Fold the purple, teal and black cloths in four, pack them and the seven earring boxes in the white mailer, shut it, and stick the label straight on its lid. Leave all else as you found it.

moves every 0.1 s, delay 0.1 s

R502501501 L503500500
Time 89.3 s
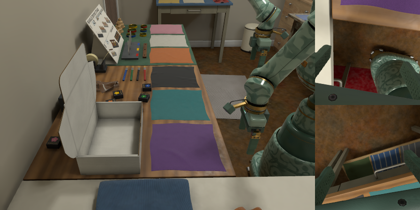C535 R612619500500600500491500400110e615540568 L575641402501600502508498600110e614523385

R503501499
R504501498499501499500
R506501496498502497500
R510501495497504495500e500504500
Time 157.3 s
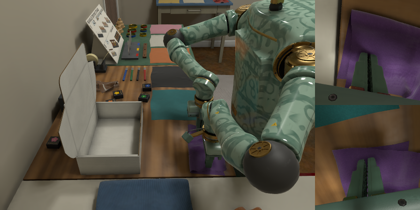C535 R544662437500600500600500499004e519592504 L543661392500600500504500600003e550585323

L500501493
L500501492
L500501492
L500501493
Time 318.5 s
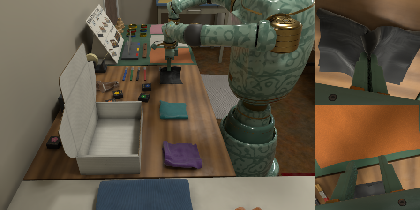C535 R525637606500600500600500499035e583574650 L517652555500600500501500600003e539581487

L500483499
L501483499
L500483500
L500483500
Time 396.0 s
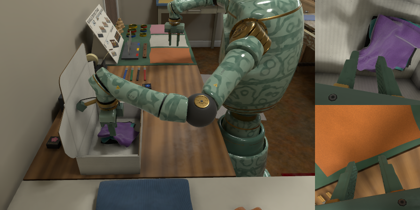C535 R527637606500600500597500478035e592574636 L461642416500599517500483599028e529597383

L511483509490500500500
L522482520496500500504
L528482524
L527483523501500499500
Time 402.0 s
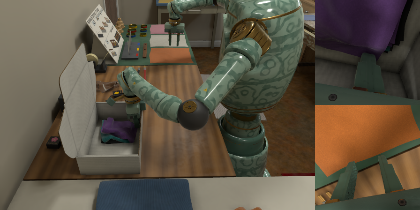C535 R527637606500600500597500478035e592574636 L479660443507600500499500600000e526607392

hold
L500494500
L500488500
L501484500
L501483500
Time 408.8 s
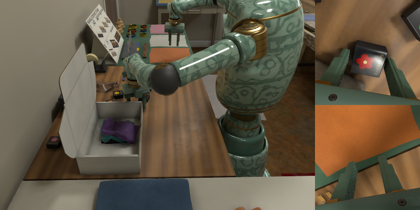C535 R527637606500600500597500478035e592574636 L477660473500600501593500536056e506587408

hold
L501500500500500500497
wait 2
L500499500500500500497
hold
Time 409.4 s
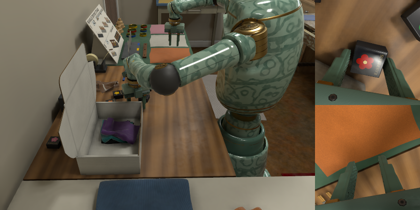C535 R527637606500600500597500478035e592574636 L477660473500600501593500536053e506587408

L500499500500500500497
hold
L500500499500500500497
hold
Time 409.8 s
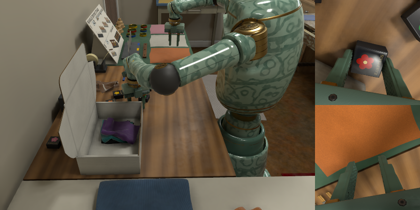C535 R527637606500600500597500478035e592574636 L477659473500600500593500536047e506587408

L501500500500500500497
hold
hold
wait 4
L500489500
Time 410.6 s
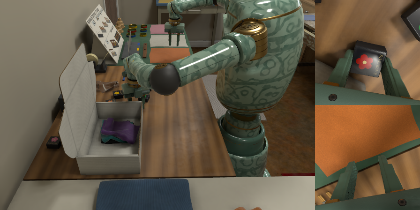C535 R527637606500600500597500478035e592574636 L477659473500600501593500536044e506587408

L500478500
L500468500
L500461499
L500456498500501500500
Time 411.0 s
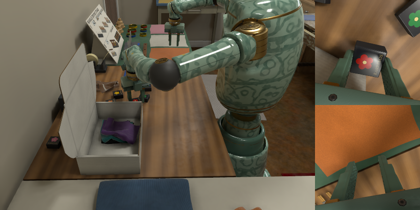C535 R527637606500600500597500478035e592574636 L477649473499600501593500536044e506583407

L500458494499502500500
L499467481499504499500
L498478467500506499500
L497490460501507500500
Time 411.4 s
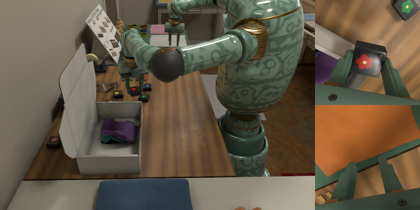C535 R527637606500600500597500478035e592574636 L477633467500600500595500531044e507573403

L497497457500506500500
L497500457499506500500
L497500457500506500500
L497500456500506500500
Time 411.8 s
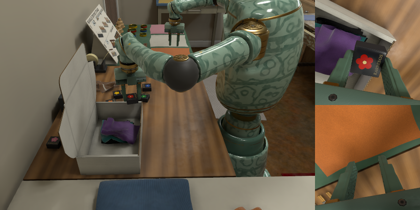C535 R527637606500600500597500478035e592574636 L475631448499600500598501522044e516573390

L497500456499506500500
L497500456499507500500
L497500456500507500500
L497501457500506500500
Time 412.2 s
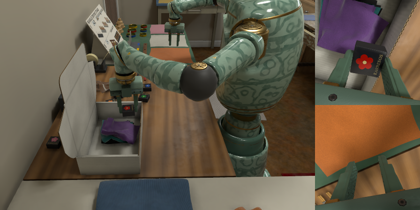C535 R527637606500600500597500478035e592574636 L473632428499600500599501512044e526574380

L498505459500506500500
L498516466500506500500
L498529475499505500500
L499537486499503500500
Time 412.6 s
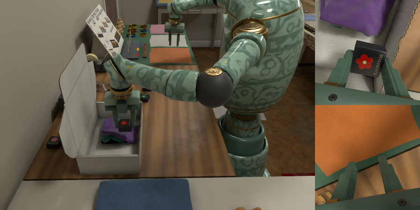C535 R527637606500600500597500478035e592574636 L472637412500600501600500503044e533575374

L500539496
L501535500
L501528500
L501521500e496503503
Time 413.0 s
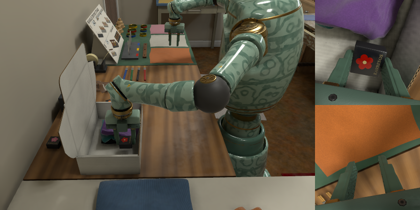C535 R527637606500600500597500478035e592574636 L472653410500600500600500501044e533579375

L500514500
L500507500
hold
hold
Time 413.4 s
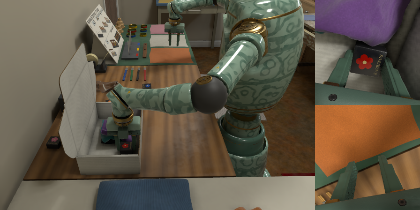C535 R527637606500600500597500478035e592574636 L472659410500600500600500501044e532581376

hold
L500499500500501500508
hold
L500500501500500500500
hold
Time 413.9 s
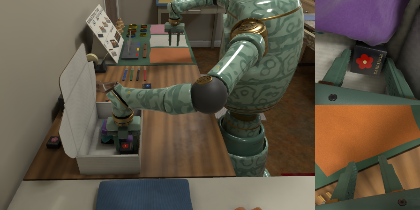C535 R527637606500600500597500478035e592574636 L472658410500600500600500500052e532581376

hold
L501499499
hold
hold
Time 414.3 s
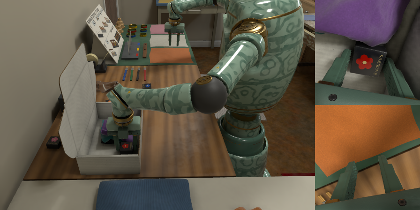C535 R527637606500600500597500478035e592574636 L472659410500600500600500501052e532581376

hold
L500489500
L500476500
L500465501
L500458502
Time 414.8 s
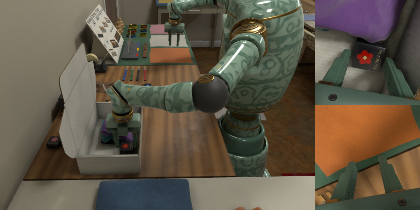C535 R526637606500600500597500478035e592574636 L472654410500600500600500500052e533579375

L502458507500501500500
L503462516500502500500
L504475529500503500500
L505489540500503499500
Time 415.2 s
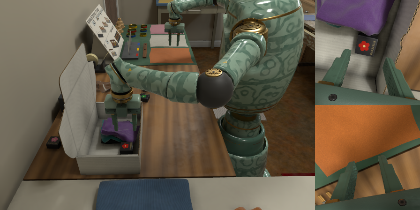C535 R527637606500600500597500478035e592574636 L473636413499600500600501499052e534575374

L506496545500503499500
L507498546500503500503
L508499546500504500500e479498517
L507500545500504500500
